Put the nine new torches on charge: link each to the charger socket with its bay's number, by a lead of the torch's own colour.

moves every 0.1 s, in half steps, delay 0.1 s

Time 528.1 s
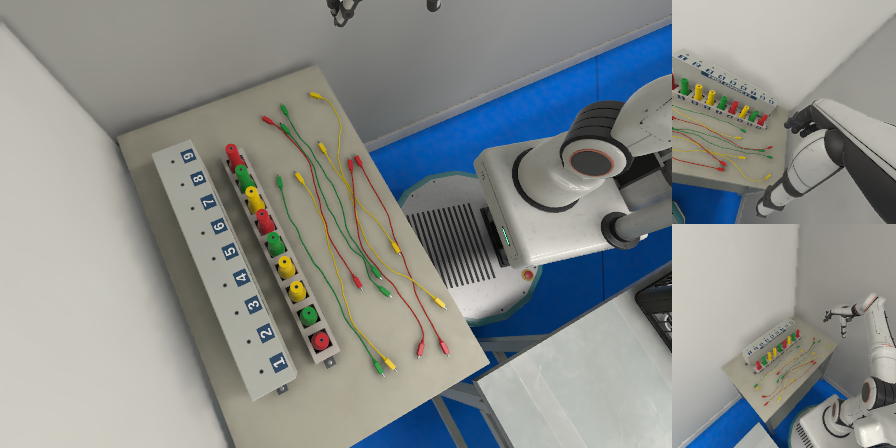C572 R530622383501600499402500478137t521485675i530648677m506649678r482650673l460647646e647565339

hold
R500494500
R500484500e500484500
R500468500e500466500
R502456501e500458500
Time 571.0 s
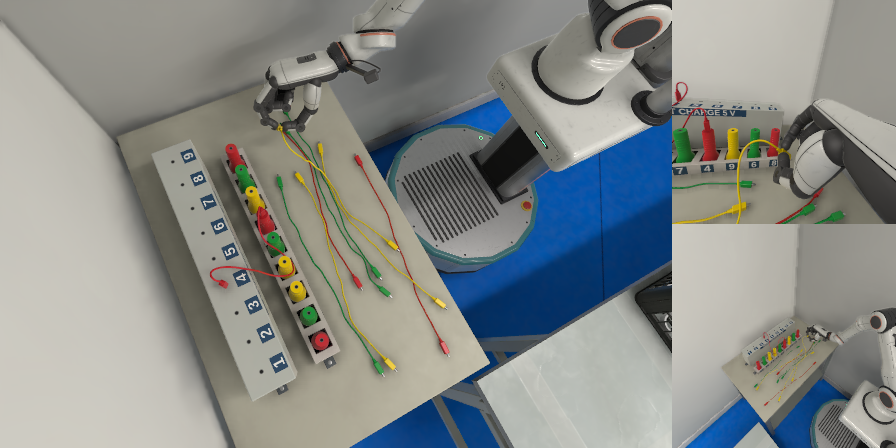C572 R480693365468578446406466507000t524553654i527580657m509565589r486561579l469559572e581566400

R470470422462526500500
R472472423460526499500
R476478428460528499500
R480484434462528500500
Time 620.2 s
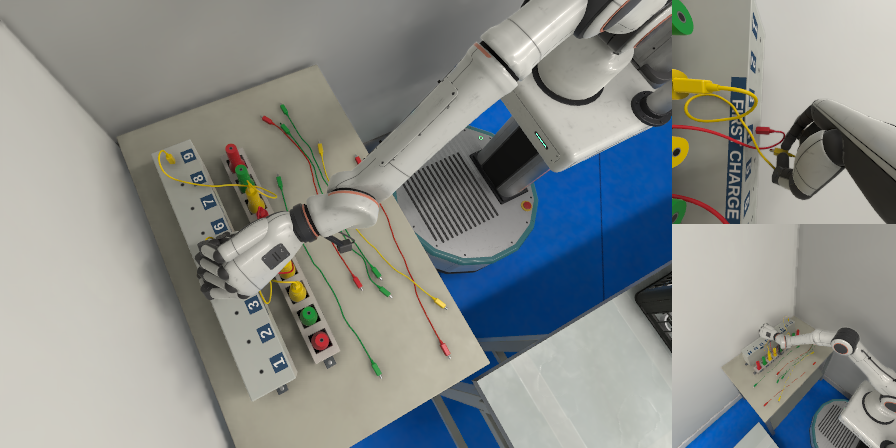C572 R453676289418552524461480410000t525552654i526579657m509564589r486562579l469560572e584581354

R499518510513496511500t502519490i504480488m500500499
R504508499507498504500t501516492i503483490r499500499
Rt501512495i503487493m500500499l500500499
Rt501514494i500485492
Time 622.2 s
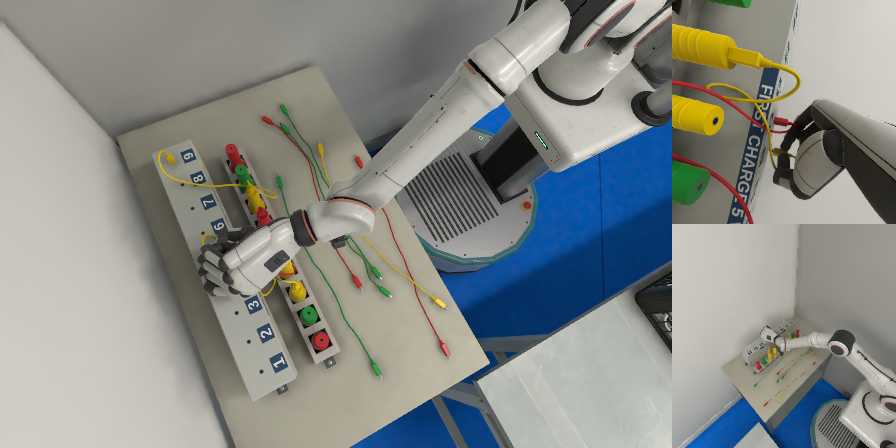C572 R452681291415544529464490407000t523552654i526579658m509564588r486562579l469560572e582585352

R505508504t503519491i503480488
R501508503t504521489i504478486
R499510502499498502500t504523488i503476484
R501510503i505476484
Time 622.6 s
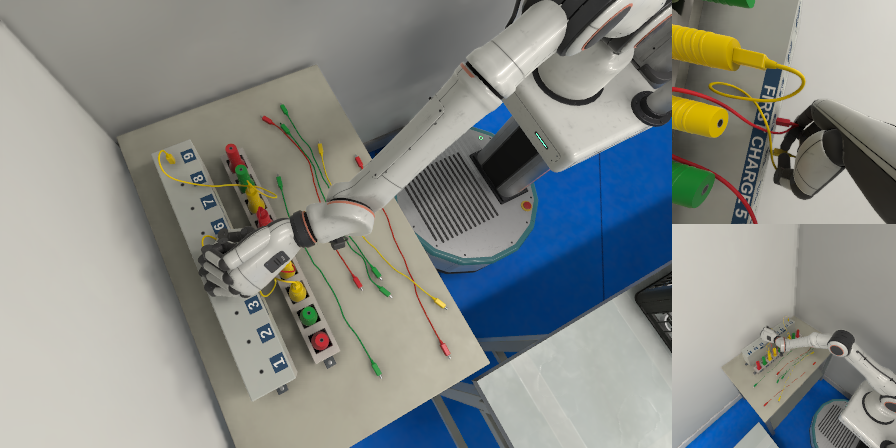C572 R452682291415544529463490408000t522552654i526579658m509564589r486562579l469560572e582586352

R504510506499498502500
R504512506
R504514508497500501500
R504516508
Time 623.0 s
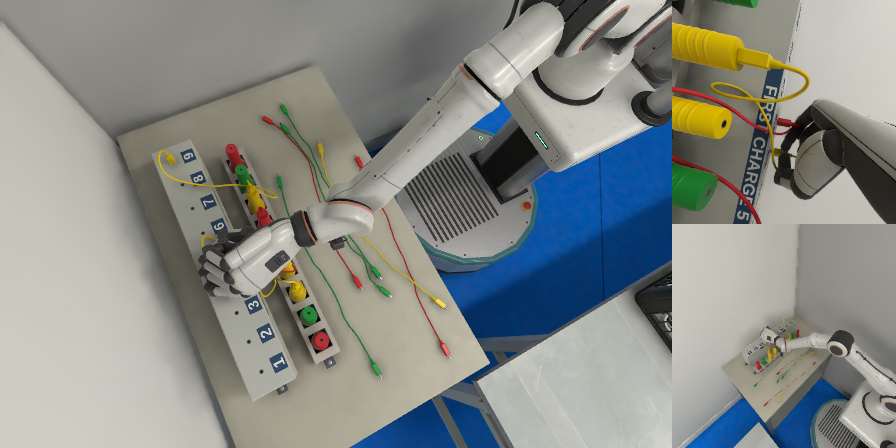C572 R452682291414543528464488407000t522553654i526579658m509564589r486562579l469560572e581587352

R504518508500498500500
R504518508500498500500
R504520508
R506522508500500500500
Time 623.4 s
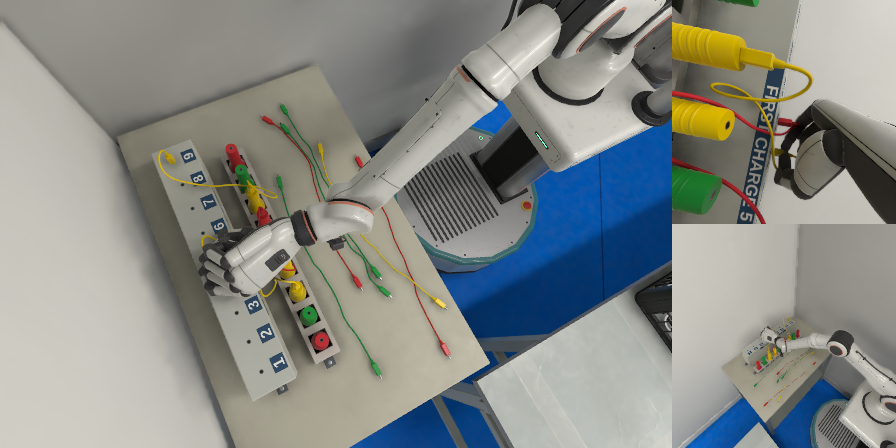C572 R452683291414543527464486408000t522553654i526579658m509564589r486562579l469560572e581588352

R506522508
hold
hold
R504520508502498501500
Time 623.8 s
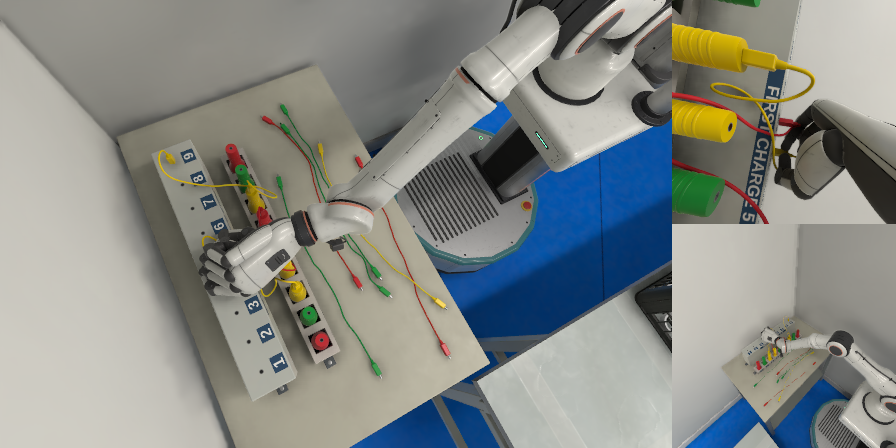C572 R452684291414543527463485408000t521553654i526579658m509564589r486562579l469560572e581588352

hold
hold
R505520510500498500500
R505524510498498499500
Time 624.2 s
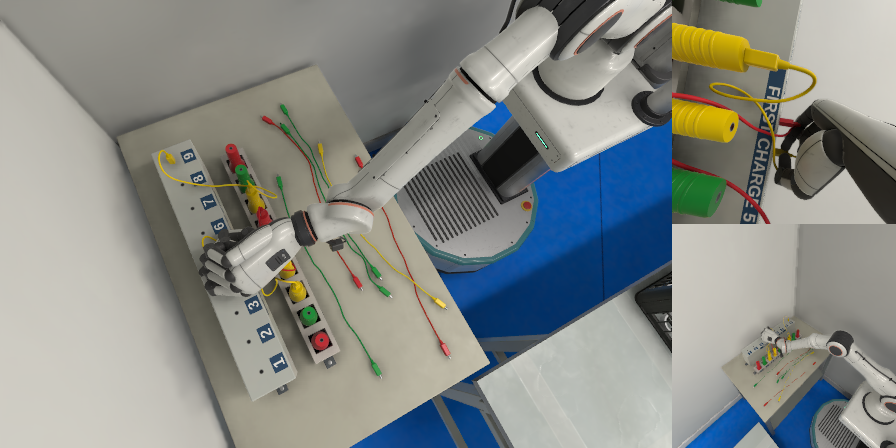C572 R452684291414543526464484408000t521553654i526579658m509564589r486562579l469560572e580588352

R502526507505500498500
R502530507515500494500
R502532507510498497500
R502532511500498500500
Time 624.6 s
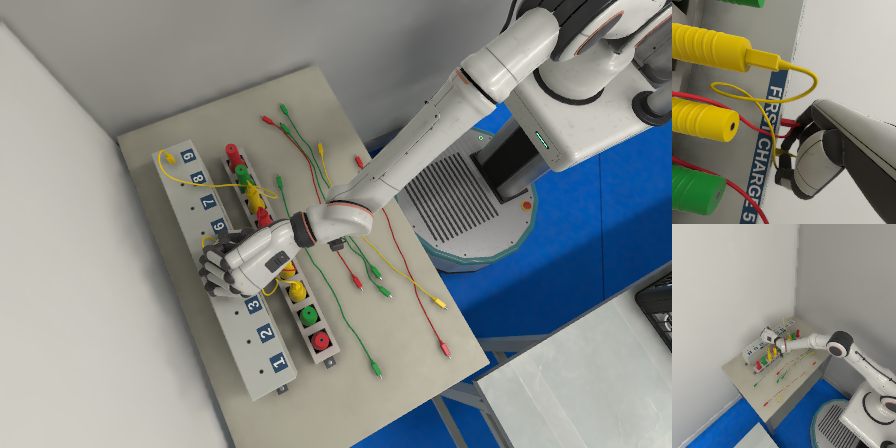C572 R452684291414543528464488408000t521553654i526579658m509564589r486562579l469560572e580589351

hold
R501532511501500498500
hold
hold
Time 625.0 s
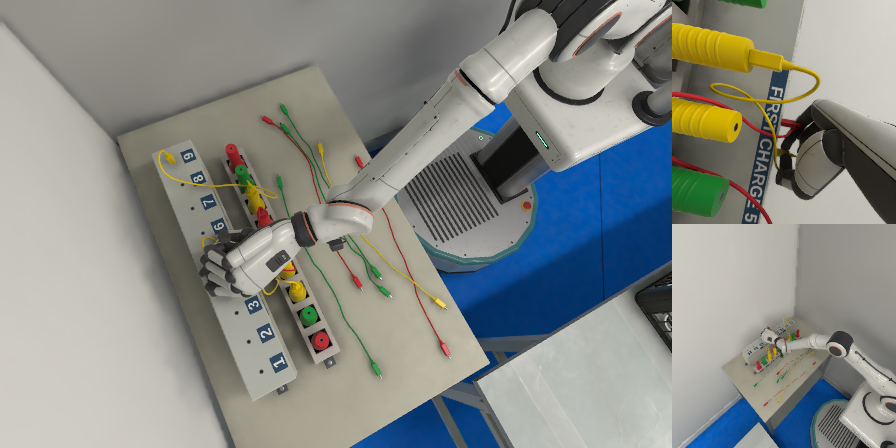C572 R452685291414543527464485408000t520553653i526579658m509564589r486562579l469560572e580589351

R502508507501500498500l500499501
R503490503500500500500t507516493i504483489m500500503r500499502l501498503
R502486501t505503498i501497495m500498509r500497508l502496505
R504484499t504494501i499507498m500496512r500495510l501498507
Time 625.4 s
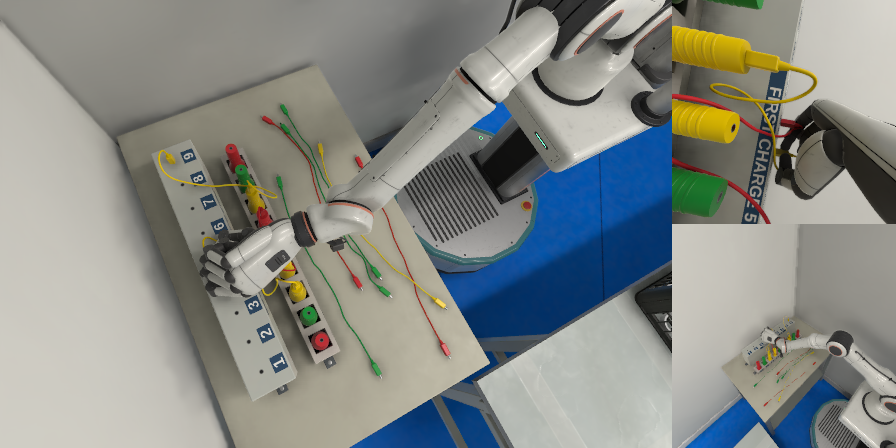C572 R452684291414544527463486408000t521553654i527579658m509564591r486561581l469558574e581588352

R511482498t503492501i498509499m499498511r500497510l501499506
R518478496t502492501i498509500m499500503r500499507l500499504
R525480496t500496501i499504501m500500503r500500503l500500502
R527478495t500499500i499500500m500501503r500500502l500500502
